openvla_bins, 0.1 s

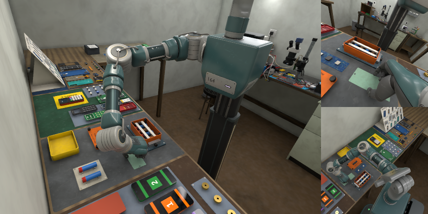R -113 191 778, -22 67 71, 84 -25 49, 25, tips 16 20 124, 15 76 126, 6 44 74, -10 40 66, -21 39 60. Base. Camera 591, 8 -85 -52

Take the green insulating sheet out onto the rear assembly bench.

128 123 124 128 128 128 24 128 130 128 128 124 128 128 128 128 128 128 128 128 128 128 128 128 128
